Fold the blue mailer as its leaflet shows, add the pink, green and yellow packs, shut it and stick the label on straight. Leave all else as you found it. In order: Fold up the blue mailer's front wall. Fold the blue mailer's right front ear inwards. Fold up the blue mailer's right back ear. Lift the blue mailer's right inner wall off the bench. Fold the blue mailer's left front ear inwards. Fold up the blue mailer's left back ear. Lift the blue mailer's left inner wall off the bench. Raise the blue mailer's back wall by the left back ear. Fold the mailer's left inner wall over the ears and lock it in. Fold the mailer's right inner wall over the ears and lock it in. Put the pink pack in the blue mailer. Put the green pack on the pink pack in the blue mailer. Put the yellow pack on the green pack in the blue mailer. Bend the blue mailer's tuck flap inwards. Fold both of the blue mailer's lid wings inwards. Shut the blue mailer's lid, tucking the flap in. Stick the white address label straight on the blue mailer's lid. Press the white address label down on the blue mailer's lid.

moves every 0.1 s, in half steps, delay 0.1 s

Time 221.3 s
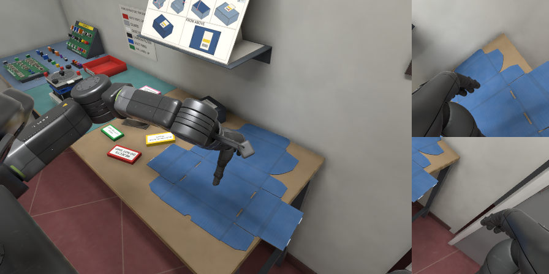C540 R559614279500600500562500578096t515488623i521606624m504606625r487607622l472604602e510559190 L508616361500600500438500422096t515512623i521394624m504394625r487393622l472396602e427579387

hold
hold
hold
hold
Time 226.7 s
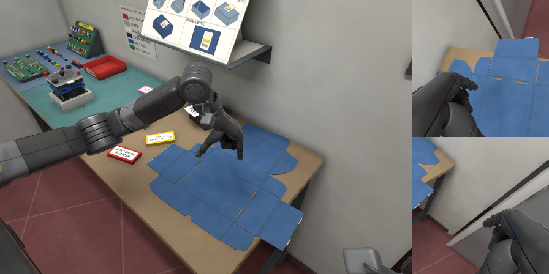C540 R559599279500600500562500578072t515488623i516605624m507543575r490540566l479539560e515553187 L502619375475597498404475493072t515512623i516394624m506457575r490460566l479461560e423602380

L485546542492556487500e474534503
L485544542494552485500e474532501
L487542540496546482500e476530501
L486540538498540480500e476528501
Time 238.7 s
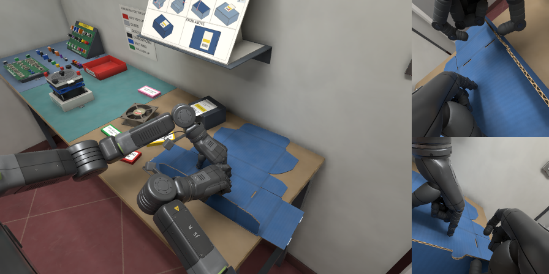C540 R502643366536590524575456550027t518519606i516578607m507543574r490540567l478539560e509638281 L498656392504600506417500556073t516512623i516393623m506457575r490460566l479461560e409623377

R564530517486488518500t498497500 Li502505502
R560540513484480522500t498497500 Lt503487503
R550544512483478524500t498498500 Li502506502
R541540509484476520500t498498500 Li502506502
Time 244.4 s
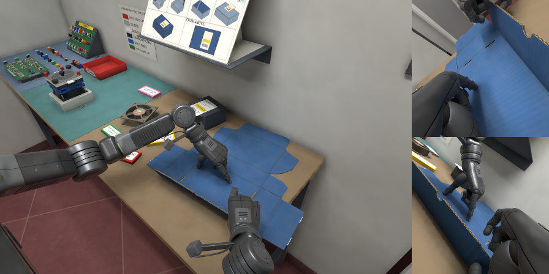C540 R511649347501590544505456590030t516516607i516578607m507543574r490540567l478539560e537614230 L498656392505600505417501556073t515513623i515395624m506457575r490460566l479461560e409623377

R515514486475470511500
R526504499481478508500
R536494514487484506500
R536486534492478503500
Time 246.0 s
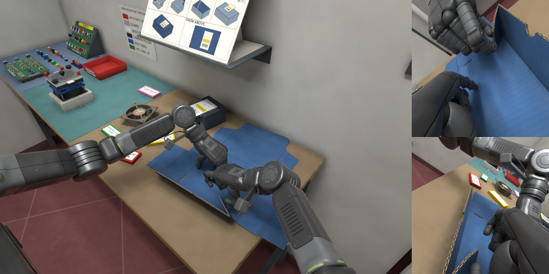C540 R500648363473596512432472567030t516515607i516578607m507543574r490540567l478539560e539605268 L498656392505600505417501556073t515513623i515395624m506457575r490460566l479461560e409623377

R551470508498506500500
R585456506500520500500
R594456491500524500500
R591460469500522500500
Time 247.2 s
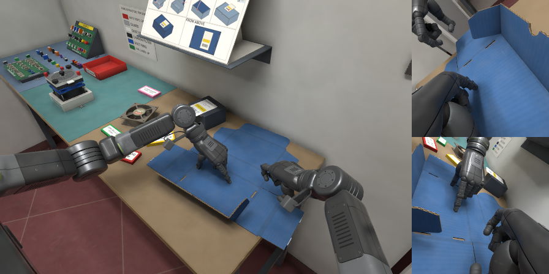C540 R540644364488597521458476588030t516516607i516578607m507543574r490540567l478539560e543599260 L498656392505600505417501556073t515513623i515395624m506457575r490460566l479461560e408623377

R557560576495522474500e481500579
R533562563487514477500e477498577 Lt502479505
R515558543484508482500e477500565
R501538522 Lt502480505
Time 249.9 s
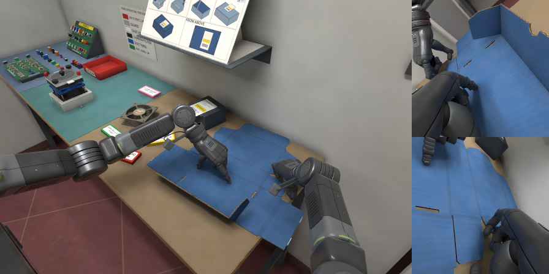C540 R552660379511599512470492595031t516515607i516578607m507543574r490540567l478539560e537600279 L498656391505600505417501556073t515514622i515395624m506457575r490460566l479461560e408623377

R491494505531500508500 Lt501484504
R494488503540500513500t503501500
R494484503540500513500t504502500
R493476507529500511500
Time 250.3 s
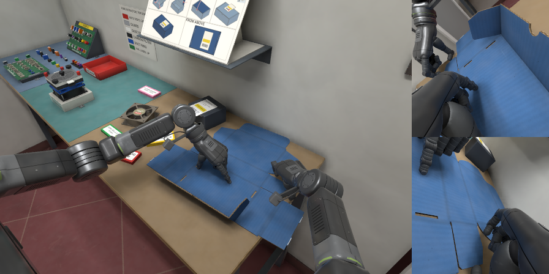C540 R551658380507596528471475592032t513514608i516578607m507543574r490540567l478539560e538605272 L498656391505600505417501556073t515514622i515396624m506457575r490460566l479461560e408623377

R489464513517500506500 Lt502483504
R482452520t505504498
R471446528502500500500e513464507 Lt502482504
R458448537498500500500
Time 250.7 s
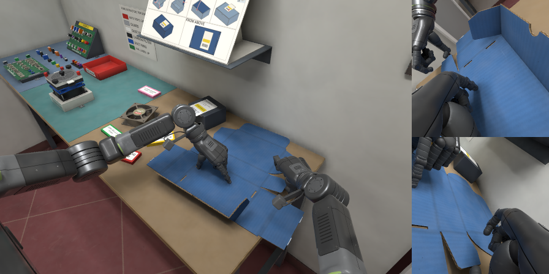C540 R550651381503592540472462588032t515514608i516578607m507543574r490540567l478539560e538607268 L498656391505600505417502556073t515514622i515396624m506457575r490460566l479461560e408623377

R449454544496500500500t504503498 Lt502481505
R440468553496500500500
R440482555 Lt502482504
R442500551496502498500 Lt502483504
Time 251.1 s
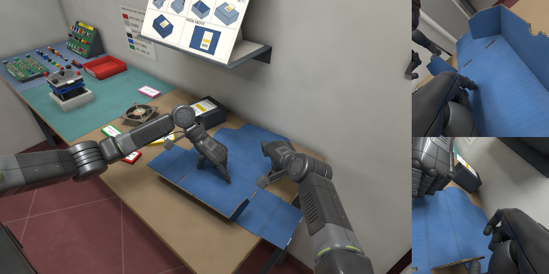C540 R540643389503593538472465589028t519518606i516578607m507543574r490540567l478539560e539600273 L498656392505600505417501556072t515513623i515395624m506457575r490460566l479461560e408623377

R443524549490500497500t499499500
R449546544483500496500t499498500
R456556539479500494500t498497500e467494566
R469562530479502492500t498498500e469496558
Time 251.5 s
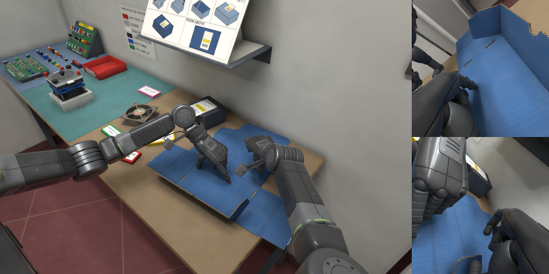C540 R529648397505595531471472592028t518517606i516578607m507543574r490540567l478539560e536599283 L498656392505600505417501556073t515513623i515395624m506457575r490460566l479461560e408623377

R482550520483500494500t498498500
R502504502498500498500 Lt502484504
R522450485511500505500t499498500
R544422467519500506500
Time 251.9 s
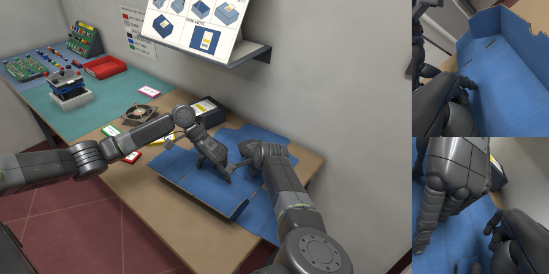C540 R527653399508597524471479593030t516516607i516578607m507543574r490540567l478539560e531598290 L498656392505600505417501556073t515513623i516395624m506457575r490460566l479461560e409623377

R557426455517500506500 Lt501485503
R566448444511500505500t500501500
R567468436503500506500t500501500e529490434 Lt501486503
R561494422495498507500
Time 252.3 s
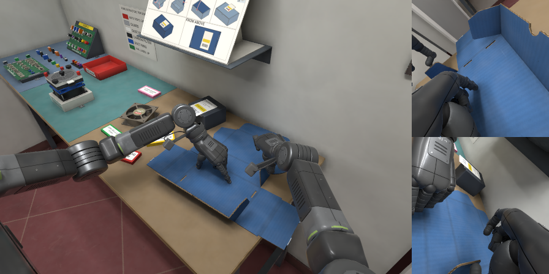C540 R538640390504594533472469591030t516515607i516578607m507543574r490540567l478539560e538596278 L498656392505600505417501556073t515514622i515395624m506457575r490460566l479461560e409623377

R554510411489496509500 Lt501487503
R549522404487494512500
R545526402487496514500
R537534403487496510500
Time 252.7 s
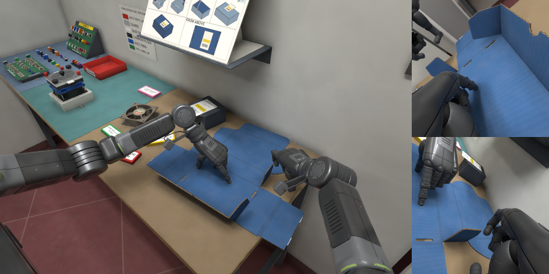C540 R548641372498596527471473592030t516516607i516578607m507543574r490540567l478539560e543596264 L498656391505600505417501556073t515514622i515395624m506457575r490460566l479461560e409623377

R525544404487498506500e508502431
R513556408484498502500e506500433 Li501513503
R504562417484500498500e503500441
R496566446481500496500
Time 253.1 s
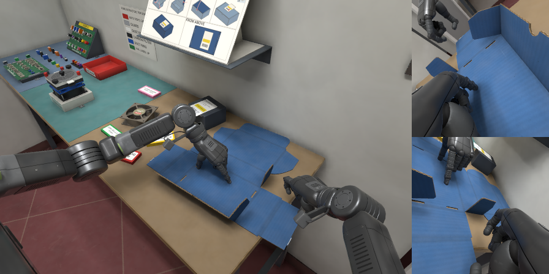C540 R552650353495598519471481594030t516516607i516578607m507543574r490540567l478539560e544597251 L498656391505600505417501556073t515514622i515396624m506457575r490460566l479461560e409623377

R493560477481500494500
R494540497485500496500 Lt502487503
hold
R500502504 Lt502488503
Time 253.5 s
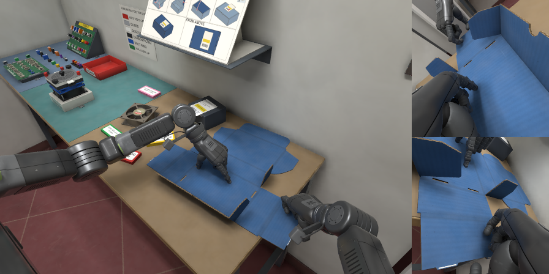C540 R551660347498600509471491595030t516516607i516578607m507543574r490540567l478539560e544598248 L498656391505600505417501556073t515514622i515395624m506457575r490460566l479461560e408623377

hold
hold
Li502513503
hold
R498502504
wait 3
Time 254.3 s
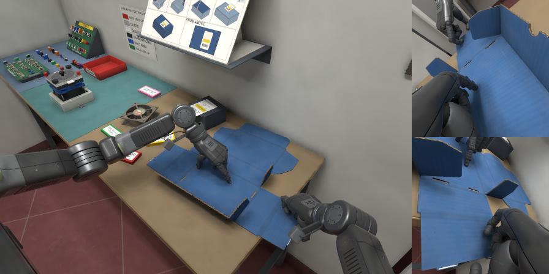C540 R551660347498600509471491595030t516516607i516578607m507543574r490540567l478539560e544598248 L498656391505600505417501556073t515514622i515395624m506457575r490460566l479461560e409623377

hold
Lt501488503
hold
Lt501489503
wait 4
R500500504
Lt502489503
Li503513503
hold
hold
hold
Lt501490503
hold
hold
hold
Lt501490502i502512503
hold
hold
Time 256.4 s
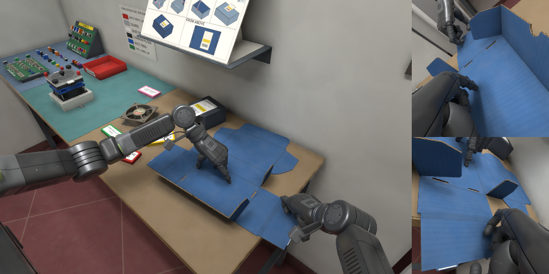C540 R551660347498600509471491595030t516516607i516578607m507543574r490540567l478539560e544598248 L498656391505600505417502556074t515515622i515396624m506457575r490460566l479461560e408623377

Lt501492502
hold
hold
R498502504513498505500 Lt501493501
R496502504527498509500
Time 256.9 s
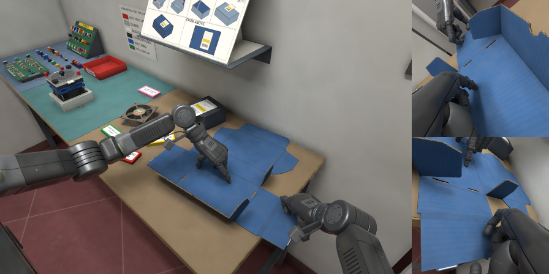C540 R551660347498600509470491595030t516516607i516578607m507543574r490540567l478539560e544598248 L498656391505600505417501556073t515514622i515395624m506457575r490460566l479461560e409623377

R493498507531500510500
R489490509529502509500 Lt501493501
R489484511531500508500 Lt501493501
R489480509533500510500t501500500
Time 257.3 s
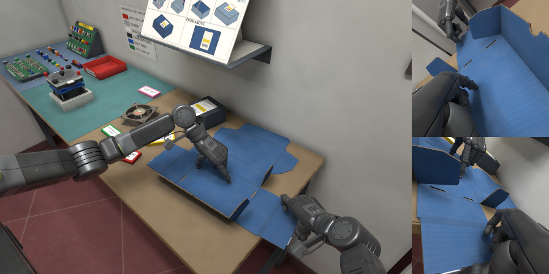C540 R550659348492596528472471591031t514515607i516578607m507543574r490540567l478539560e543603243 L498656391505600505417501556074t515515621i516395624m506457575r490460566l479461560e409623377

R491476507527500511500
R491472509521500508500t503501499
R489468511
R484464516t504502499e506484497
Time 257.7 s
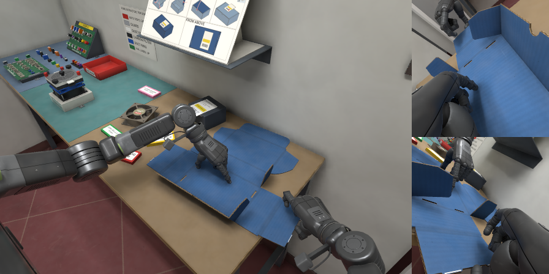C540 R549654349487589544474454585032t514514607i516578607m507543574r490540567l478539560e540608237 L498656391505600505417501556074t515515621i515395624m506457575r490460566l479461560e408623377

R476458523e511474505
R475462523t504502499
R500492504488500499500t504502499
R528530483477500495500
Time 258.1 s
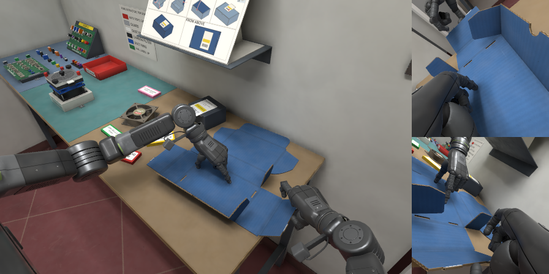C540 R546646351487588545473453584030t516516607i516578607m507543574r490540567l478539560e542604237 L498656391505600505417501556074t515515621i515395624m506457575r490460566l479461560e408623377

R536562480477500493500
R519570492483500494500
R497554506t499499500
R484526516498500500500t498498500 Lt501492502
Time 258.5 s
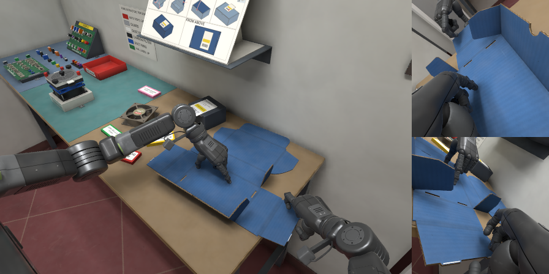C540 R551657348490594533472466590029t518517606i516578607m507543574r490540567l478539560e542604240 L498656391505600505417501556074t515515621i515395624m506457575r490460566l479461560e408623377

R476506521 Li501514503
R475498523
R476486523496500498500t499499500
R480472520492500499500e512470513
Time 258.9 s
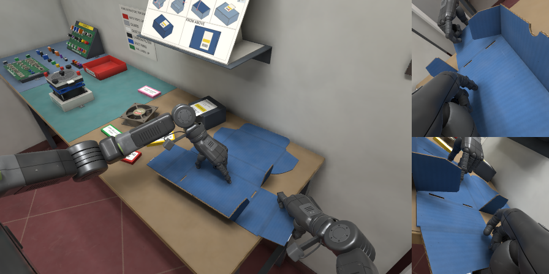C540 R546658351490594533472466590030t516516607i516578607m507543574r490540567l478539560e542606242 L498656391505600505417501556074t515515621i515396624m506457575r490460566l479461560e409623377

R482448520494500499500e513458511
R476428523
R467414530
R458414537
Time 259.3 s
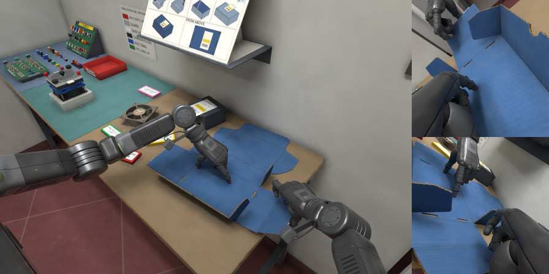C540 R542648354491595530471469591031t515515607i516578607m507543574r490540567l478539560e544599244 L498656391505600505417501556074t515515621i515396624m506457575r490460566l479461560e409623377

R447420546t501501500
R436430554
R427446563r500500499e505470556
R421462568e501474562 Li502513503
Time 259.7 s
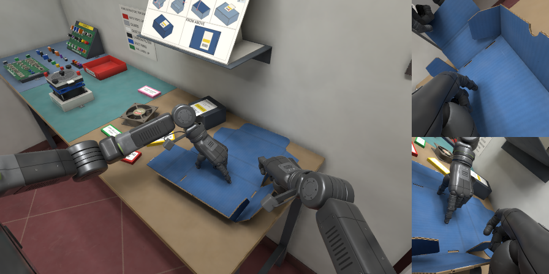C540 R532633362491595530471469591031t515514608i516578607m507543574r490541567l478539560e545593249 L498656391505600505417501556074t515515621i515396624m506457575r490460566l479461560e409623376

R421480568504502504500e497488559
R432492556508502503500t502502499e495498545
R476488523t502502498m499500500
R524480485498500500500t502502498
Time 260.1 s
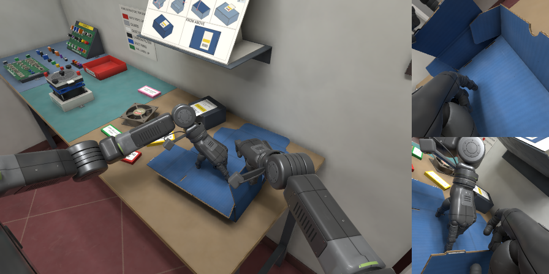C540 R517629373491594533472466590030t516516607i516578607m507544574r490540566l478539560e545590260 L498656391505600505417501556074t515515621i515395624m506457575r490460566l479461560e409623377

R558472461494500499500 Li502513504
R565474454494500499500
R565476452t500499500
R561480455
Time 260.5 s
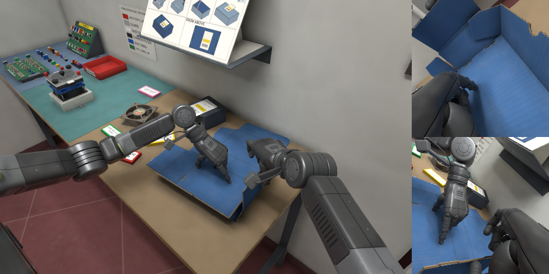C540 R527624366491595531472468590028t517517606i516578607m506544574r490540566l478539560e546588255 L498656391505600505417501556074t515515621i515396624m506457575r490460566l479461560e409623377

R541488471498500500500t499498500
Rt499499500
hold
hold
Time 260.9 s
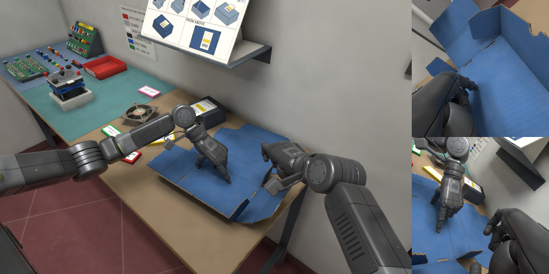C540 R534621360491595530472469591030t516516607i516578607m506544574r490540566l478539560e546587248 L498656391505600505417501556074t515515621i515396624m506457575r490460566l479461560e409623377

hold
Rt500499500
hold
Lt501493502
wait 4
Lt501493501
hold
hold
Li503513503
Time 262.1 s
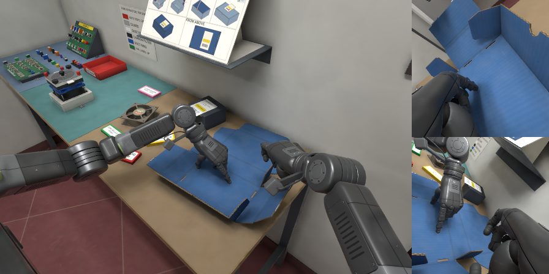C540 R534621360491595530472469591030t516516607i516578607m506544574r490540566l478539560e546587248 L498656391505600505417501556074t515515621i515396624m506457575r490460566l479461560e409623377

hold
Lt501493502
hold
Li502513503
Lt501492502
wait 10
Lt501493501
hold
hold
Li501513503
hold
hold
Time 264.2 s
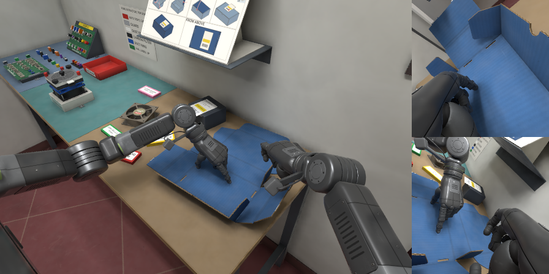C540 R534621360491595530472469591030t516516607i516578607m506544574r490540566l478539560e546587248 L498656391505600505417501556074t515515621i515395624m506457575r490460566l479461560e409623377

Lt502493502
Lt502492502
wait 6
Lt502491502
hold
hold
L490506501
R498502504498498500500t499497503i499503504 L486474504498498504500t501484505i501516504
R489500509496490496500t499492511i499508513 L480448502498494500500t501483503i501516502
R473498513491480491500t499489515i499513517 L472430499498488496500t499486498i499511494
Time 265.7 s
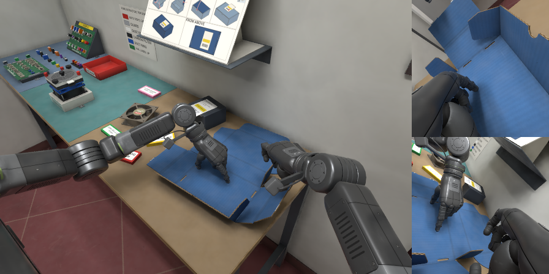C540 R534622361491595529471469591031t516515607i516579608m506544574r490540566l478539560e546587248 L497655391503600504417500556062t516507623i516403626m506457575r490460566l479461560e408623377

R461498515489474489500t500485513i500513513 L459434491495484495500t499491493i499505492
R459500515486472487500t501484507i500515505e496490553 L452450489493480493500t499492487i499506485
R462502517487472489500t501485502i500513500e494490555 L448468488491476491500t501491488i500504493
R462504519489472489500t501491500e493490557 L446484488489472491500t501484498i502514496m500500498r500499498l500500498
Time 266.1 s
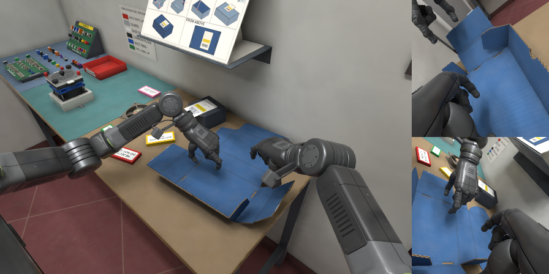C540 R529622363493597522456478587057t516498624i515597625m506544574r490540566l478539560e546586256 L491643391506600502412504548040t515491618i515417618m506457575r490460566l479461560e401624380

R462508519489472489500t499494499e491492557 L444492486489470491500t500499498i500501498m500500499r500499500l500500499
R460508519488472487500 L444494486489472491500t500496497i501503499
R460512519486474487500 L444492484491472489500t501488492i502511496m500500498r500500498l500499499
R458522521487474489500 L442494485491472491500t502475489i504524491m500500497r500500497l501500497
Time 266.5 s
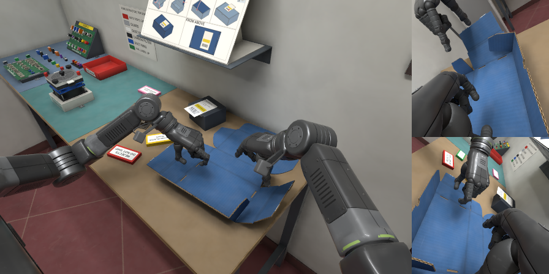C540 R522623367497599513439488578070t516488623i515604624m506544574r490540566l478539560e544584266 L481641388513599497405513529029t516483612i516423612m506457574r490459566l479461559e387630378

R456536523489476491500 L444494484491472491500t502477491i504524490m500500497l501499497
R455552525491480493500 L444494486491472491500t499511500i498488498m500500502r500500502l500500502
R459568525495488495500 L444494486491472489500t499517503i497483502m500500502r500500502l500500502
R465574524498494496500e482528534 L446498484491472491500t499522504i497478503m500500502r500500502l500501502
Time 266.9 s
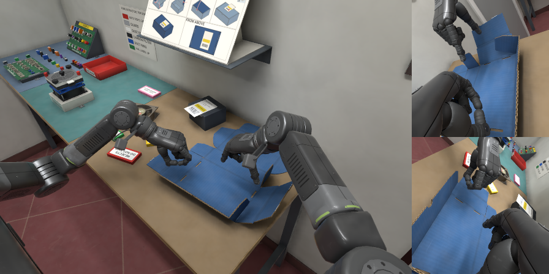C540 R514630371502600505427498568071t515487623i515604624m506544574r490540566l478539560e540586278 L470639385520598495403520510000t517462603i519444605m506457571r490459563l479460557e373636373

R472576519e483530526 L454512485491476493500t499511501m500500502r500500501l500500501
R476572517e484532522 L464528488493482495500i499495500
R481568512 L475542493495486495500t500502500
R487562508 L481550494498490496500
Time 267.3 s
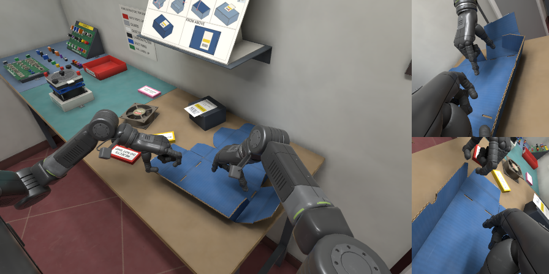C540 R508644375504600504425500566071t515487623i515604624m506544574r490540566l478539560e537591283 L462641383527596493404526493029t516484607i516422608m506457574r490459566l478461559e362640366

R494552503 L489554495
R498546500 L496550498
R500544498 L508522517500504502500
R500542498 L520490536500510500500
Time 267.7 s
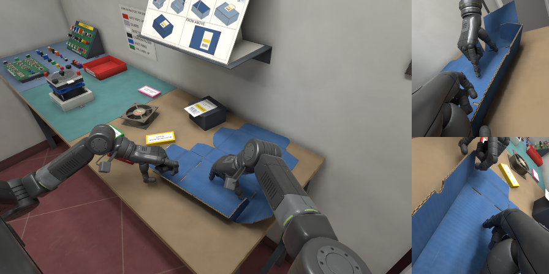C540 R506656376504600504425500566071t515487623i515604624m506544574r490540566l478539560e535597285 L459651382529596493405528488030t516484607i516422608m506457575r490459566l478461559e356643360

R502540496t500502501i501503499 L533472542500520500500
L544472533500530500500
Rt501504502i501504499 L555474522500538500500
Ri501505499 L561474507500540500500
